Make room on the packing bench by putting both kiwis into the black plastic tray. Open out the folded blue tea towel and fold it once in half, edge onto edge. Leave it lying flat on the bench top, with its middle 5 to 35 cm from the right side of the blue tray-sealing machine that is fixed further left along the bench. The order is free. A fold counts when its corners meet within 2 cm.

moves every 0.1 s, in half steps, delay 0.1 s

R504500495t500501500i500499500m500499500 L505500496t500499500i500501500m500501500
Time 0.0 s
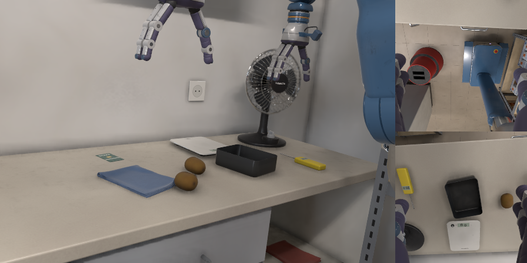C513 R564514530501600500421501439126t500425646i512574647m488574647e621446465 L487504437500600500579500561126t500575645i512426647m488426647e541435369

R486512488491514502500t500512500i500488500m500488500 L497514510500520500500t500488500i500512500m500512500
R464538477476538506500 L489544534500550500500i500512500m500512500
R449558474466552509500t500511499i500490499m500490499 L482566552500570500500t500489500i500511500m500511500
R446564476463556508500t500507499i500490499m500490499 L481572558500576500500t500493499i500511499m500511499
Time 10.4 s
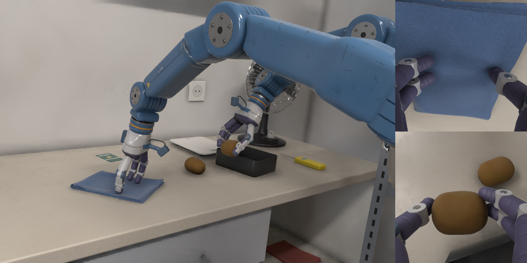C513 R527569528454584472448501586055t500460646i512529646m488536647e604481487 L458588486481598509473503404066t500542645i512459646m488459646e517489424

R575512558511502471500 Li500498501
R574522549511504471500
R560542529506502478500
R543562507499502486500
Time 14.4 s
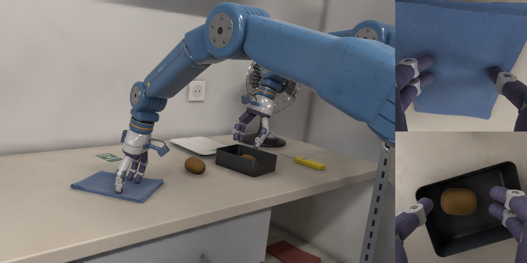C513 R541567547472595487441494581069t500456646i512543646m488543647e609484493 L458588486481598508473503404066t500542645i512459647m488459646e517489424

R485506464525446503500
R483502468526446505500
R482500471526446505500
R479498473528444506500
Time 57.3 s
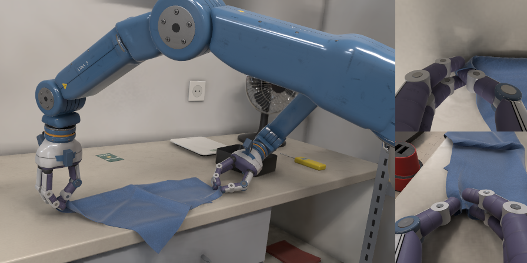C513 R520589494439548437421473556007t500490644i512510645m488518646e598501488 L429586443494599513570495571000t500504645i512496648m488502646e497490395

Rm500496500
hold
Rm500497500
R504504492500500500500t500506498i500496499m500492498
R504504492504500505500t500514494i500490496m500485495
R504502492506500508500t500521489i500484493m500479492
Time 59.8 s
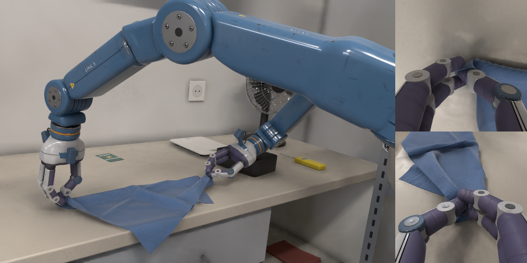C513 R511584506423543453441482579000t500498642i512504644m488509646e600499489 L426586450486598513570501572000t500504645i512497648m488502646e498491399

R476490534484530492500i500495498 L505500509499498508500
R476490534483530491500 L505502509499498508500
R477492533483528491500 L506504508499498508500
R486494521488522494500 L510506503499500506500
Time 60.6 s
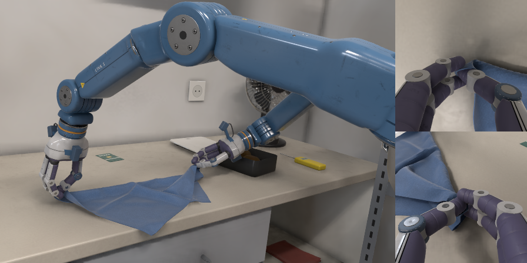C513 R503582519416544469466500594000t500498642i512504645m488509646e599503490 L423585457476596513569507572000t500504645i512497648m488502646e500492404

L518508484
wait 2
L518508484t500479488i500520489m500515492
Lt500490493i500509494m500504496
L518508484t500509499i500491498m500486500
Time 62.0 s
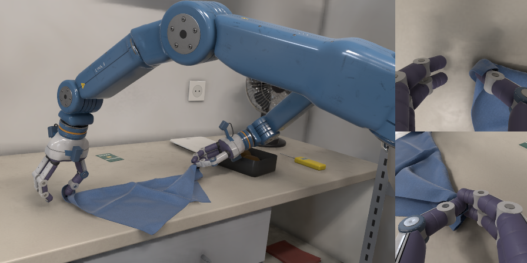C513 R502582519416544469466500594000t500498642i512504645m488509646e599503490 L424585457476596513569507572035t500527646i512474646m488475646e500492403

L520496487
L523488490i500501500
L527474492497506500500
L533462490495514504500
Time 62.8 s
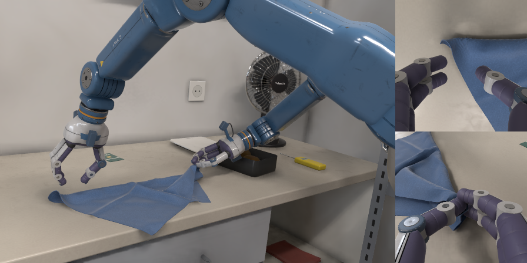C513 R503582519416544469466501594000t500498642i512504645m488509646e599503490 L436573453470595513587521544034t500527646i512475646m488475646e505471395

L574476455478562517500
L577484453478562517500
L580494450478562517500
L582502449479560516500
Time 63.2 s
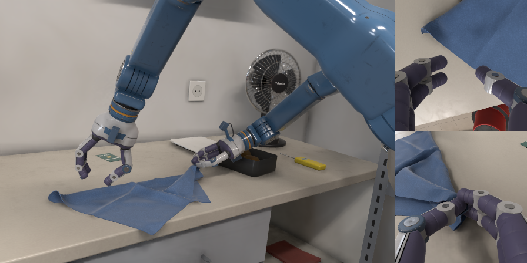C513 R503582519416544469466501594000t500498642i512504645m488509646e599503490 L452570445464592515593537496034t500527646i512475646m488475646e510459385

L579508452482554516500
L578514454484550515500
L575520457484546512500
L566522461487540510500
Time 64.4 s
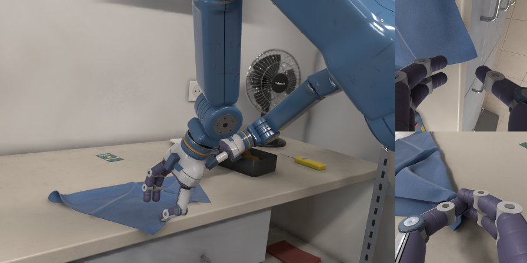C513 R502582519416544469466500594000t500498642i512504645m488509646e599503490 L483578431458588524553545428034t500527646i512475646m488475646e509457371

hold
hold
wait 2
L499498488
hold
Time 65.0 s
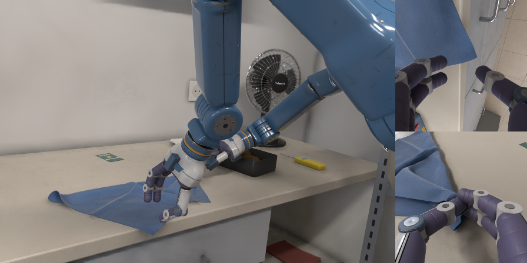C513 R502582519416544469466500594000t500498642i512504645m488509646e599503490 L483578431459588525552545428034t500527646i512475646m488475646e509457371

L499498488
L500498490
hold
L499502493
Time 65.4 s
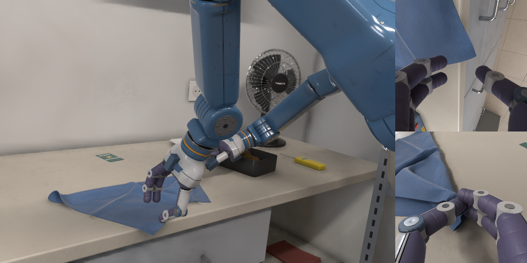C513 R502582519416544469466500594000t500498642i512504645m488509646e599503490 L483578431459588525552545428034t500527646i512475646m488475646e508458369

L497518492502502503500
L493538491506504505500
L494548489509506505500
R507500487 L493548491509508505500
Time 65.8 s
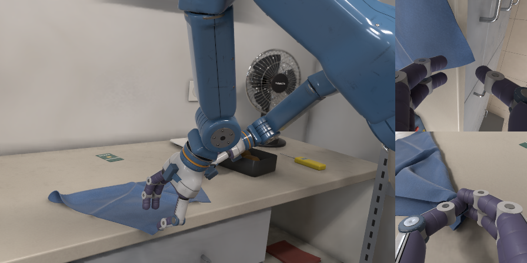C513 R503582519416544469466500594000t500498642i512504645m488509646e599503490 L483584431457586529549549428034t500527646i512475646m488475646e505461370

L492536496508506504500
L491524502505504504500
L489510509501502502500
L488500514
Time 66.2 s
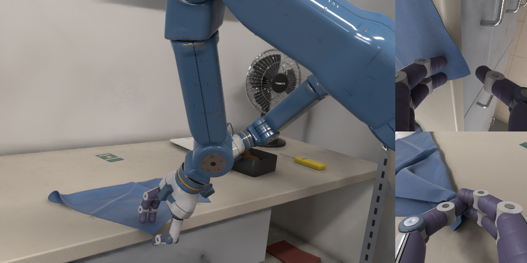C513 R502582519416544469466500594000t500498642i512504645m488509646e599503490 L481591432456583534545553428034t500527646i512475646m488475646e500469373

L487496515499500498500
L487496513
L491496505
hold
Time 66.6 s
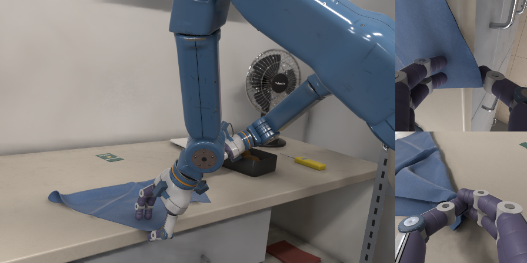C513 R502582519416544469466500594000t500498642i512504645m488509646e599503490 L478591437457584534545552428034t500527646i512475646m488475646e502467381

hold
L499492493t500495500i500505500m500505500
L499486493
L500486490499498498500t500495500i500505500
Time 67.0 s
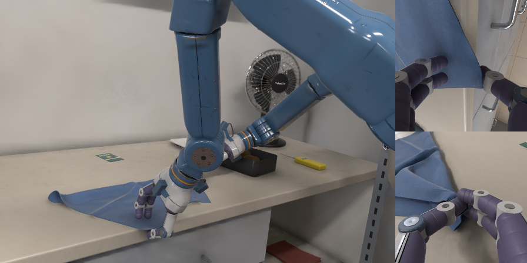C513 R502582519416544469466500594000t500498642i512504645m488509646e599503490 L478591437457584534545552428030t500524646i512477646m488477646e503467381

L501486489498498497500t500495500i500505500m500505500
L501488489496500498500t500495500i500505500m500505500
L501492489496500498500t500495500i500505500
L501492489496498498500t500495500i500505500m500505500
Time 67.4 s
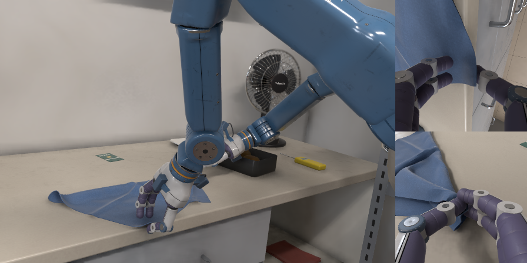C513 R503582519416544469466500594000t500498642i512504645m488509646e599503490 L478588436458585532546550427018t500518646i512483646m488483646e503465379

L499492488496498498500t500495500i500505500m500505500
L500494487496500498500t500495500i500505500m500505500
L501498489498500497500t500495500i500505500m500505500
L501500489496498495500t500495500i500505500m500505500
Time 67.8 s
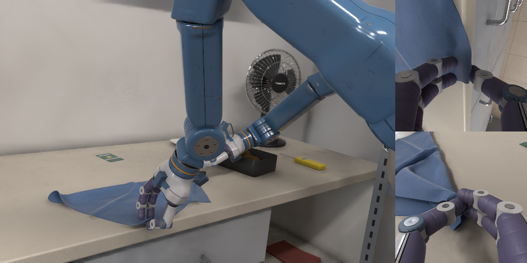C513 R503582519416544469466500594000t500498642i512504645m488509646e599503490 L479588435460587530548547426007t500512646i512489647m488488646e504464377

L501500489496498498500t500495500i500505500m500505500
Lt500495500i500505500m500505500
L503500490t500495500i500505500m500505500
Lt500495500i500505500m500505500
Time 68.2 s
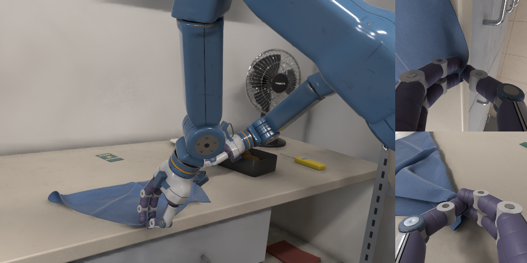C513 R503582519416544469466500594000t500498642i512504645m488509646e599503490 L479588435461588528549545425000t500507646i512494647m488493647e504464378

L500498490t500494499i500506499m500506499
Lt500494497i500505498m500505498
Lt500484492i500513494m500513494
Lt500476486i500519490m500519490
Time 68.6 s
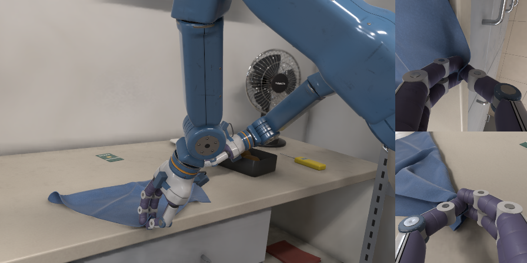C513 R502582519416544469466500594000t500498642i512504645m488509646e599503490 L479588434461588528549545425000t500506647i512495648m488494648e504464377

Lt500474485i500521489m500521489
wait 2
Lt500477486m500519490
hold
R509496488 L498496491499500498500
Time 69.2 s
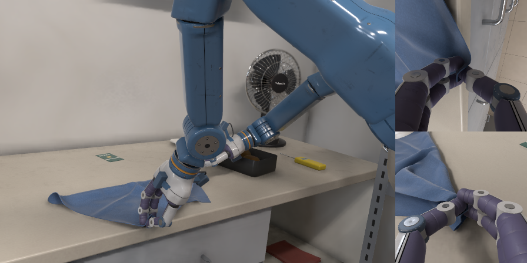C513 R502582519416544469466500594000t500498642i512504645m488509646e599503490 L479588434461588528549545425000t500504646i512496647m488496647e504464377

R512480486501494494500 L487480490494502495500
R515462481504488489500 L476458488489504489500
R520454477507488487500 L473448488486504485500
R520456474506488485500 L473446488489504486500
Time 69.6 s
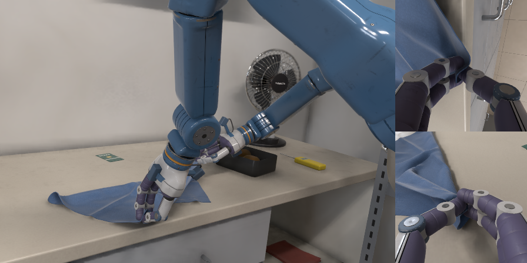C513 R503577518420549466461499592000t500498642i512504645m488509646e599496488 L476582434467591523550538422000t500504646i512496647m488496647e505461369

R520454477505486484500 L474446490489506486500
R523452477505484484500 L474442490485506484500
R526446475506484485500 L475436491484506482500
R535438467506482488500 L484430489487506483500
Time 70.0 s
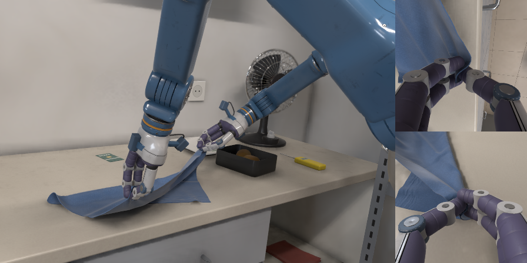C513 R506568516428558462453499588000t500498642i512504645m488509646e600488486 L469571433476596517550527418000t500504646i512496647m488496647e508458366

R542430460504480489500 L493424485488504484500
R544426456504478492500t500506498i500495498m500491497 L498422484488504484500
R544426456504478492500t500508496i500493497m500489495 L497422487488504484500
R544426459504478492500t500511495i500491496m500487494 L496422488486502485500
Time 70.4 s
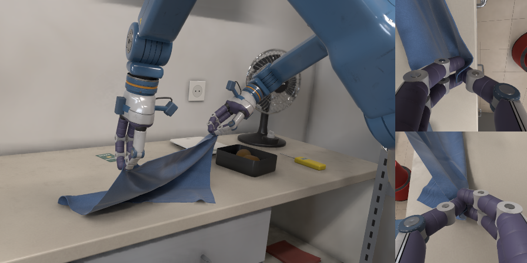C513 R514553510438566457442499581000t500497642i512504645m488509646e602474480 L467556433489599509549513414000t500503645i512496647m488496647e513453366

R542424460502476493500t500513493i500489495m500485493 L497422490486502485500
R541424461504476495500t500515491i500487493m500483491 L499426488488502484500
R542428460504478495500t500517489i500485492m500481490 L500428487488502484500
R544440459500484497500 L508438484489502489500
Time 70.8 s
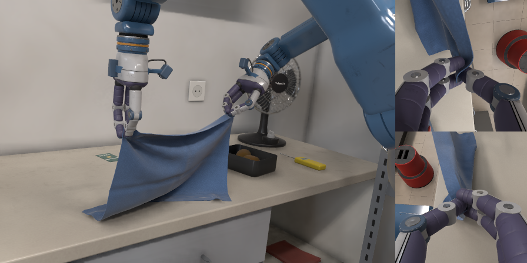C513 R523538503450571450429500571000t500498642i512502645m488509646e606462473 L466539432500600499547499412000t500503645i512496647m488496647e517449369

R545448457498488501500m500481491 L512448483489500493500
R547454456495488504500t500516490 L516454485491498495500
R548458458495488504500t500514492i500488494m500483492 L519458485491498495500
R548460458495490504500t500516490i500487493m500481491 L518458484492500493500
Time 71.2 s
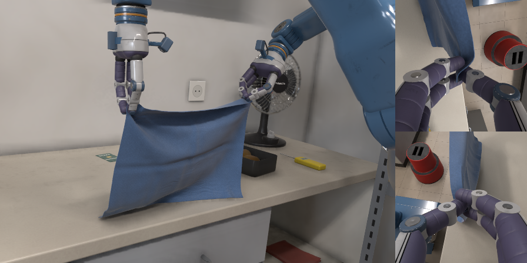C513 R532527495455571446423500564000t500499642i512501644m488509646e612452466 L468527429507599492546490412000t500503645i512496647m488496647e520447372

R547460459497490502500 L518458484492500493500
R545458457496490501500 L518456484491498495500
R541462461496490501500 L516460485492498493500
R527476476497494502500t500514492i500489494m500484492 L511476491
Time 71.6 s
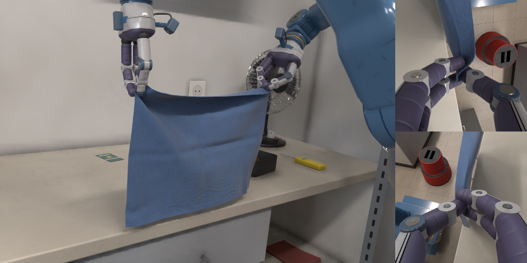C513 R543517485458568440418500558000t500499642i512501644m488508646e619443457 L472517427512598485546481413000t500503645i512496647m488496647e523444373

R510492490t500512494i500491495m500486493 L505494494
Rt500506498i500495498m500490496 L501500494497500500500
Rt500504498i500496498m500492496
R502498496t500505498m500491496
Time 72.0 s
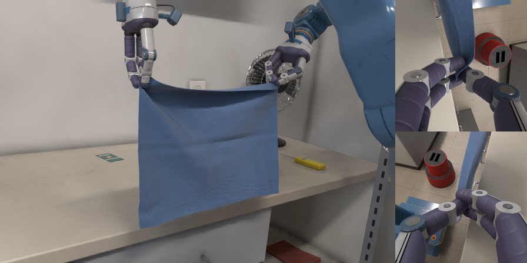C513 R545515484458567439417500556000t500499642i512503645m488509647e620443457 L472515426513598483545479413000t500503645i512496647m488496647e523444374

hold
hold
R505496494 L505496494
R506496495 L506498495
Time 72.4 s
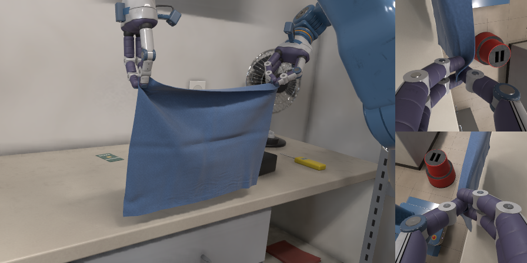C513 R545515484458567439417500556000t500499642i512503645m488509647e620443457 L472515426513598483545479413000t500503645i512496647m488496647e523444373

hold
hold
R504498495
hold
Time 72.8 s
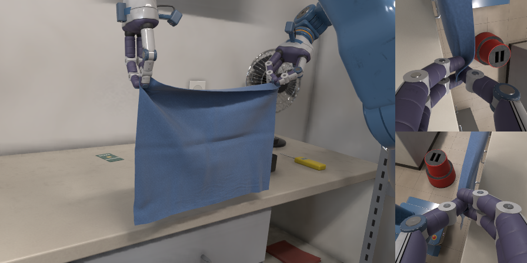C513 R546515484458567439417500556000t500499642i512503645m488509647e620443457 L473515426513598483545479413000t500503645i512496647m488496647e524444373

hold
hold
hold
hold
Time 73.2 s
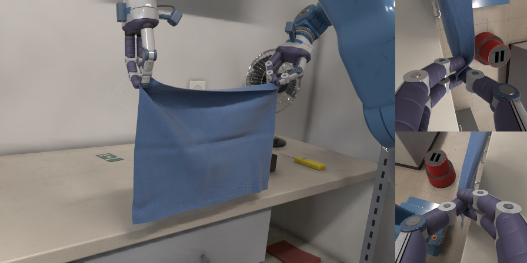C513 R546515483458567439417500556000t500499642i512503645m488509647e620443457 L473515426513598483545479413000t500503645i512496647m488496647e524444373

hold
hold
hold
hold
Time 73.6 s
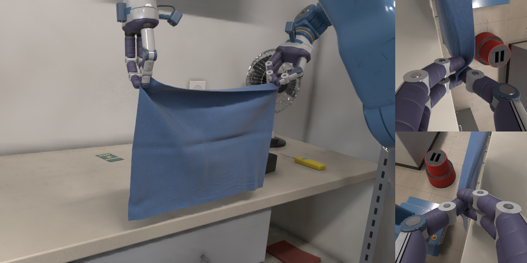C513 R546515483458567439417500556000t500499642i512503645m488509647e620443457 L473515426513598483545479413000t500503645i512496647m488496647e524444373

hold
hold
hold
hold
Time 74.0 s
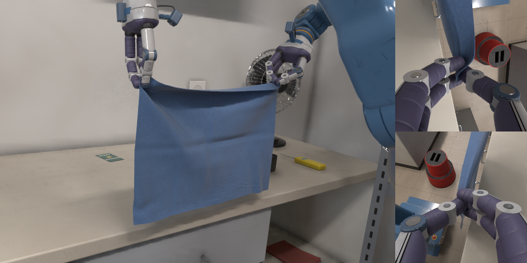C513 R546515483458567439417500556000t500499642i512503645m488509647e620443457 L473515426513598483545479413000t500503645i512496647m488496647e524444373

hold
hold
hold
hold
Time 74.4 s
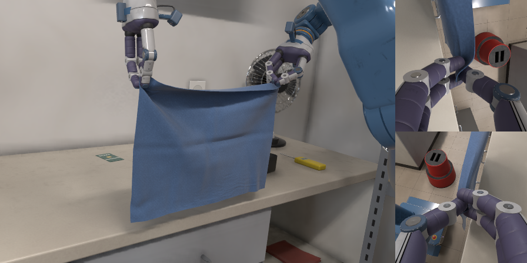C513 R546515483458567439417500556000t500499642i512503645m488509647e620443457 L473515426513598483545479413000t500503645i512496647m488496647e524444373

hold
hold
hold
hold
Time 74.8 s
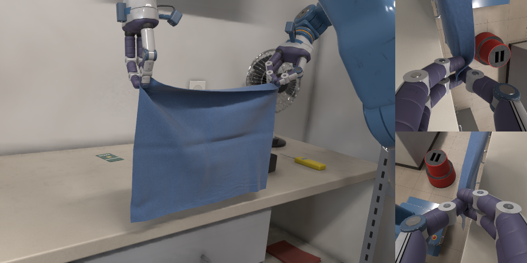C513 R546515483458567439417500556000t500499642i512503645m488509647e620443457 L473515426513598483545479413000t500503645i512496647m488496647e524444373

hold
hold
R508522484495498504500 L508520484
R513544475492496506500 L512544473499500498500
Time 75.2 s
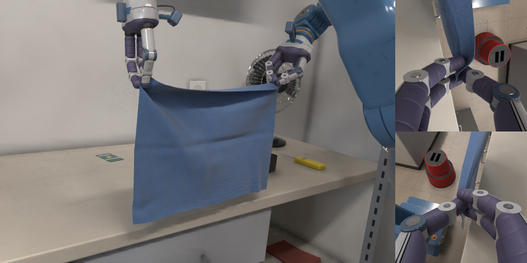C513 R546515483458567439417500556000t500499642i512503645m488509647e620443457 L473515426513598483545479413000t500503645i512496647m488496647e524444373

R510554477491494505500 L508554474500500500500
R503554488494492502500 L501552482504498502500
R498554497497492502500 L497554492505498504500
R489554506498494501500 L490554503506500505500
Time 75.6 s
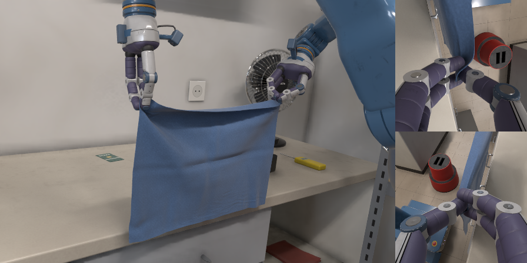C513 R547528480459562433415500552000t500499642i512503645m488509647e616447462 L474528423513598485546481413000t500503645i512496647m488496647e520447368

R472552526506498498500 L474552522510500510500
R456550544514502492500 L456550541515500513500
R444548556517504489500t500506497i500493497m500490496 L446550554518500514500
R439548562517508489500t500509496i500491496m500488495 L441550561518500514500
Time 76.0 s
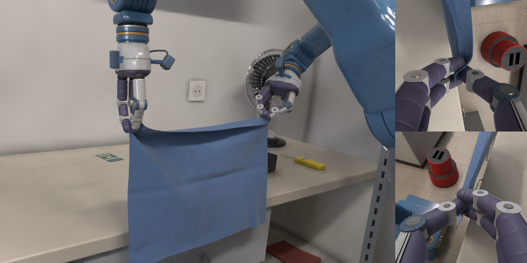C513 R540539488462567436414501551000t500499642i512503645m488509647e608458470 L466539430505600494546492412000t500503645i512496647m488496647e515451375

R441548561514522492500t500511494i500489495m500486493 L441550561517498515500
R444550561511538491500t500513492i500488494m500484492 L444550561515498516500
R447548559509548493500t500516491i500486493m500482491 L445550560512500516500
R449546555511548494500t500518489i500485492m500480490 L447548556512500516500
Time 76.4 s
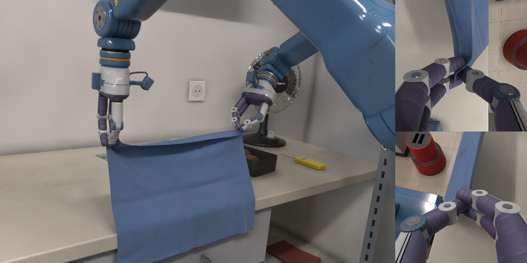C513 R528550501459574448423502563000t500499642i512502645m488509647e604466475 L454550443497600503547504412000t500503645i512496647m488496647e512457384

R451542551506546498500 L452546552513500517500
R456538544501544502500i500485492 L456540547515500519500
R462536542500544503500 L460536543515500519500
R463534541501544504500 L462534542513500520500
